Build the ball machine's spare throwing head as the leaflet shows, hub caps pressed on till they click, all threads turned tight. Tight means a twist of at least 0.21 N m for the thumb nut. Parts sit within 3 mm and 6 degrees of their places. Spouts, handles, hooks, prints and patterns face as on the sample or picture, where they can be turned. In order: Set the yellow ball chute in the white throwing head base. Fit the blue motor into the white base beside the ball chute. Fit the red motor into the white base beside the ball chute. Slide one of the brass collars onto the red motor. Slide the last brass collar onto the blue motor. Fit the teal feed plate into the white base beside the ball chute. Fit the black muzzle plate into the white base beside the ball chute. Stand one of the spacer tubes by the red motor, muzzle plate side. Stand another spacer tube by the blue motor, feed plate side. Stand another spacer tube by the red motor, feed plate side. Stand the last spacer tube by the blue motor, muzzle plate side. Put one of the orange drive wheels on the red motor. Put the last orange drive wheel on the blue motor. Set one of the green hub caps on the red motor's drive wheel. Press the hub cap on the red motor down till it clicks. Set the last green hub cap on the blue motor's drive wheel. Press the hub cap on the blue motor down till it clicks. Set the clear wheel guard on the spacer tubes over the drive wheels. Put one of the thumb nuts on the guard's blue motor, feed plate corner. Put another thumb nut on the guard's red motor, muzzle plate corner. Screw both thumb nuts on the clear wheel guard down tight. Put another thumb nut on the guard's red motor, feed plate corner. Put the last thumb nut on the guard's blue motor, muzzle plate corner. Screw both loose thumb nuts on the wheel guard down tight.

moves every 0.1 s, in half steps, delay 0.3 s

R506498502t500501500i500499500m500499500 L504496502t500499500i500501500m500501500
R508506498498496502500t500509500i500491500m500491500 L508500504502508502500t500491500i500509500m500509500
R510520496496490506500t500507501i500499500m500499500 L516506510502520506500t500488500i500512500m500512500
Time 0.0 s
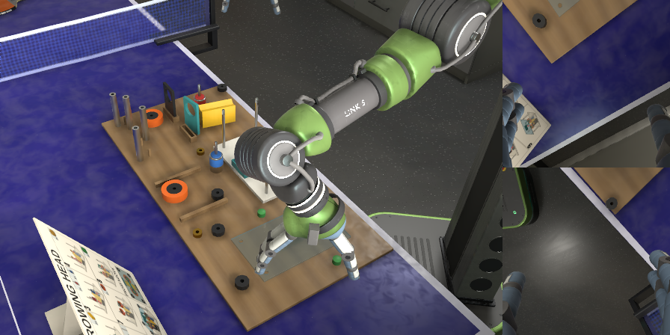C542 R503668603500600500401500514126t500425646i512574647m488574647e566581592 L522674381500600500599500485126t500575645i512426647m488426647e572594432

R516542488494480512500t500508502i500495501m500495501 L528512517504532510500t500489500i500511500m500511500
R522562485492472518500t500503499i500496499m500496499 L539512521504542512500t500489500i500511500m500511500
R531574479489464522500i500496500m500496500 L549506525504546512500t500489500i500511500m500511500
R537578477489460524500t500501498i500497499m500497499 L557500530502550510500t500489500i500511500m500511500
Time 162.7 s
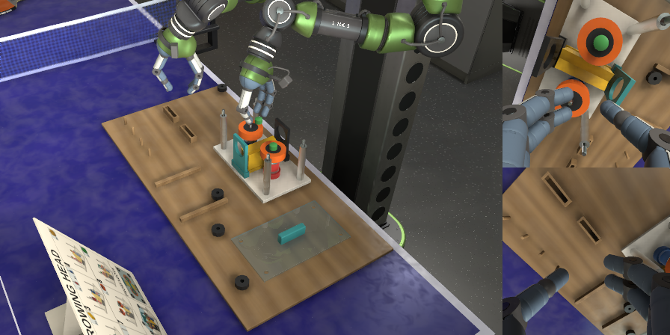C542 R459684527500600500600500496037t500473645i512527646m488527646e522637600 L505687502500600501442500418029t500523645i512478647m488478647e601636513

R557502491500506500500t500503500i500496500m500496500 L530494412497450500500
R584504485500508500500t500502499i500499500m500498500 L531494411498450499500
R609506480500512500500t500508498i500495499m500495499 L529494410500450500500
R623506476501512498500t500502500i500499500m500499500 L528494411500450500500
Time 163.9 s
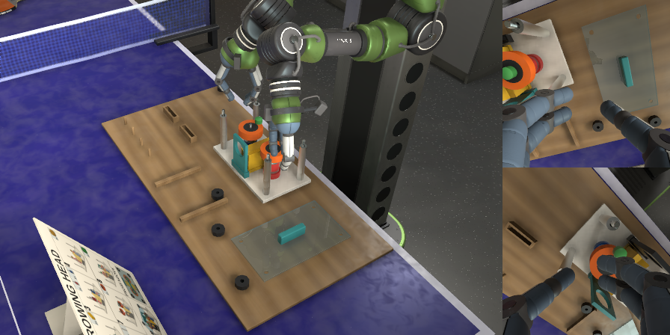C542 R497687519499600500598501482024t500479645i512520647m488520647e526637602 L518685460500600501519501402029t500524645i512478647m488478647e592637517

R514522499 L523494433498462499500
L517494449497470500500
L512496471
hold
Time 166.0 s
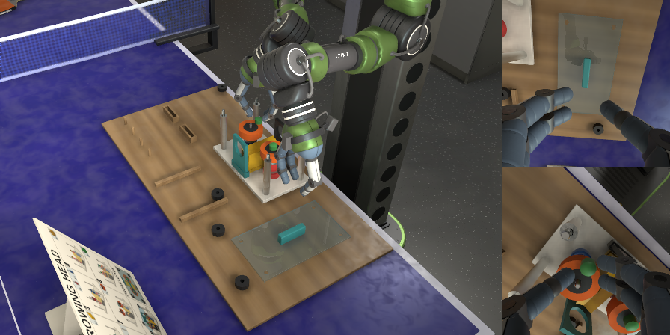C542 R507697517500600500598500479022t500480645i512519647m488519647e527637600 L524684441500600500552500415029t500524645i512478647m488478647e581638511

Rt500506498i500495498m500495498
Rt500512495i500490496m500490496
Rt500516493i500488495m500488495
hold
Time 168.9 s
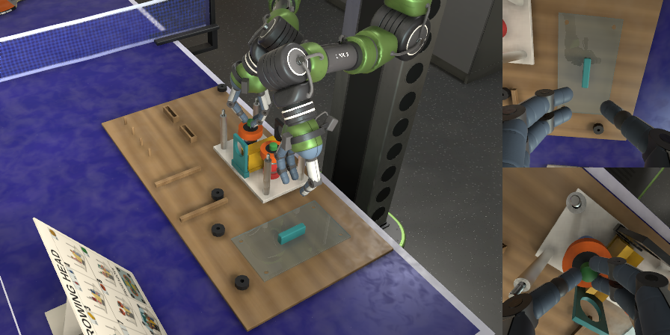C542 R502698512503600500596497472008t500487644i512512646m488512646e525636593 L524684441500600500552500415029t500524645i512478647m488478647e581638511

R500500503
hold
hold
hold
hold
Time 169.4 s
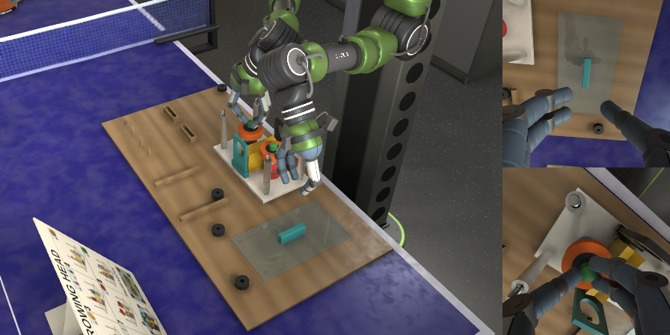C542 R502699512503600500596497472008t500487644i512512646m488512646e525636593 L524684441500600500552500415029t500524645i512478647m488478647e581638511

hold
R500498503
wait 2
R500502503500500503500
R500504503500500506500
hold
R500504503t500510496i500491496m500490496
Rt500503499i500497499m500497499
Rt500499500i500501500m500501500
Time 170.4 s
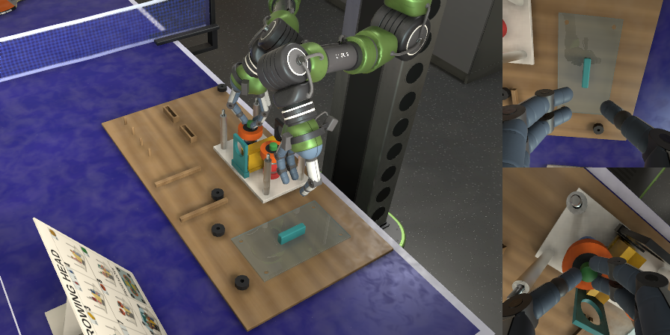C542 R501699512502600500596498472008t500487644i512512646m488512646e526636593 L524684441500600500552500415029t500524645i512478647m488478647e581638511

Rt500498500i500502500m500502500
Rt500497500i500503500m500503500
hold
Rt500499500
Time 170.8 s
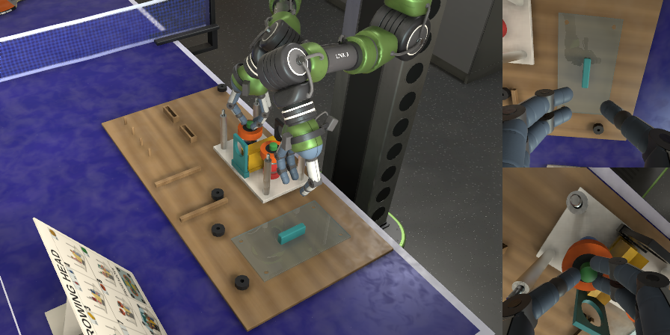C542 R501699512500600500596500472010t500486644i512513646m488513646e526636593 L524684441500600500552500415029t500524645i512478647m488478647e581637511

Rt500501500i500501500m500501500
R502498501i500501500
R502490501m500501500
R503482503
R510476501
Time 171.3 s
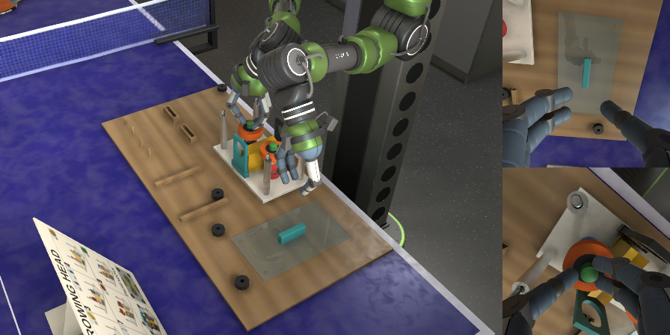C542 R501699512500600500596500472015t500483644i512515646m488516646e526637593 L524684441500600500552500415029t500524645i512478647m488478647e581638511

R518474497
R526482494
R531490492m500499500
R525498495
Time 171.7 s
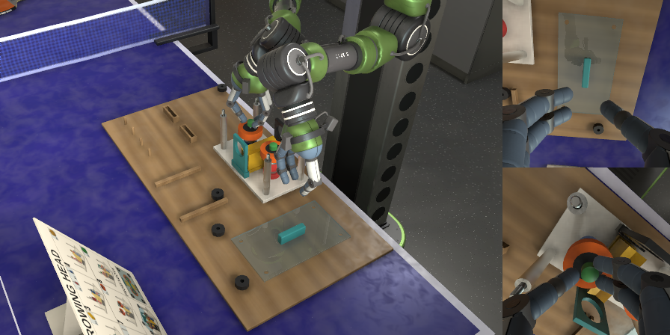C542 R502698512500600500596500472015t500484644i512516646m488517646e526637593 L524684441500600500552500415029t500524645i512478647m488478647e581638511

R518502497
hold
hold
hold
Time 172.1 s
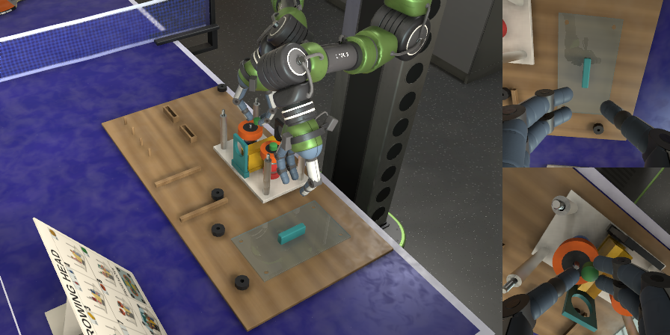C542 R506695511500600500596500472015t500484644i512516646m488516646e526636592 L524684441500600500552500415029t500524645i512478647m488478647e581638511

hold
Rt500502501i500497500m500496500
hold
Rt500502501i500497501
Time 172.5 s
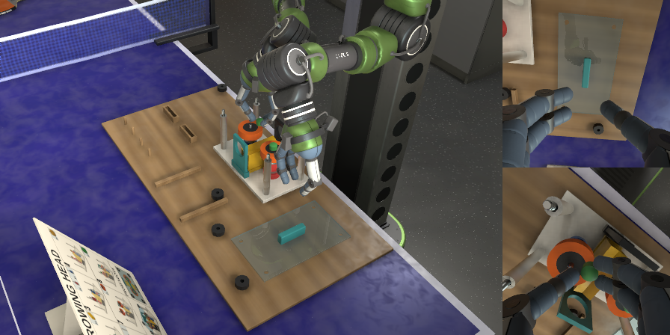C542 R507696511500600500596500472015t500484644i512516646m488516646e526636592 L524684441500600500552500415029t500524645i512478647m488478647e581638511

Rt500504498i500498499m500498499
Rt500510495i500493497m500493497
Rt500514493i500490495m500490495
R493500505t500512494m500490496
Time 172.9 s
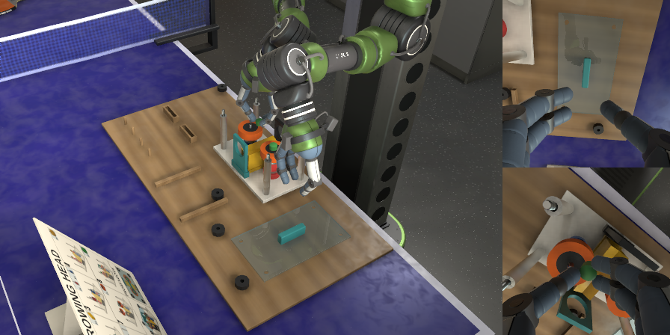C542 R507696511500600500596500472011t500485646i512514647m488513646e526636592 L524684441500600500552500415029t500524645i512478647m488478647e581638511

R482500509t500513494i500489496m500489496
R473502511500500497500t500512495
R470502511
R475502511
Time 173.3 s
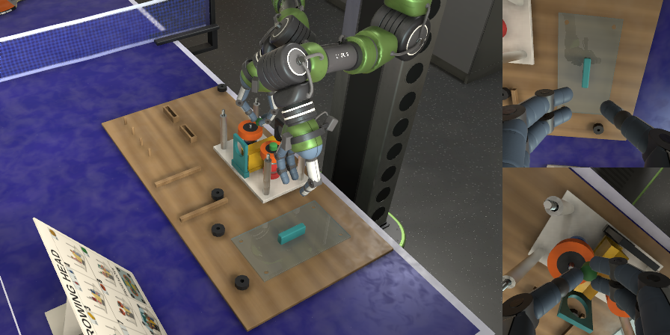C542 R506696511500600500596500472007t500488643i512512645m488512645e526636592 L524684441500600500552500415029t500524645i512478647m488478647e581638511

R484502507
hold
hold
hold
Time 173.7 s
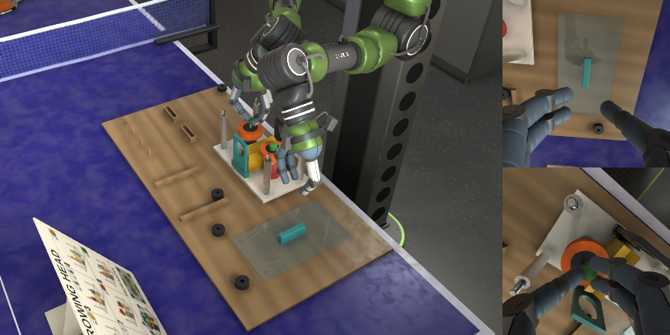C542 R502696512502600500596498472006t500488644i512512645m488511645e526636593 L524684441500600500552500415029t500524645i512478647m488478647e581638511

R502498501502500507500
R503498500504500514500
R506498500507500522500
R506498500508500528500
R507500501509500529500
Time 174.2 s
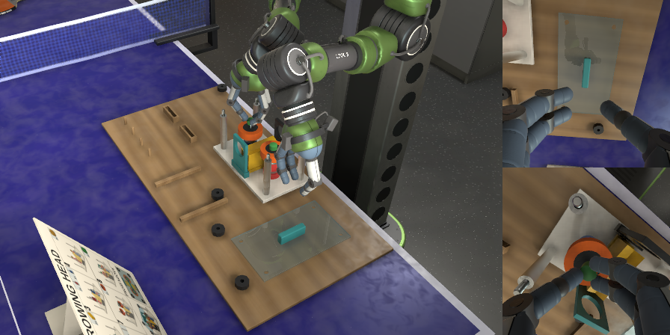C542 R501697512501600500596499472006t500488644i512512645m488511645e526637593 L524684441500600500552500415029t500524645i512478647m488478647e581638511

R506498500509500526500
hold
hold
hold
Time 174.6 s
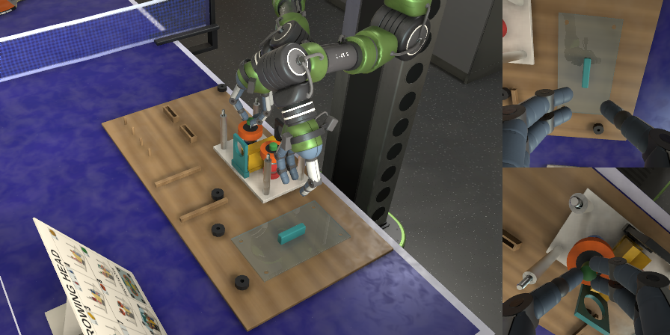C542 R502696512488599504595513472006t500488644i512512645m488511645e527636591 L524684441500600500552500415029t500524645i512478647m488478647e581638511

hold
hold
R503500503
R503500503500500503500
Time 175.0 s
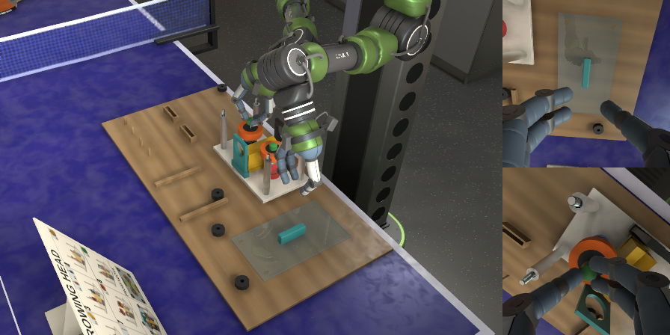C542 R502696512481598507594520472006t500488644i512512645m488511645e527636589 L524684441500600500552500415029t500524645i512478647m488478647e581638511

R503504503
R500506503
R500508503
R500508503
hold
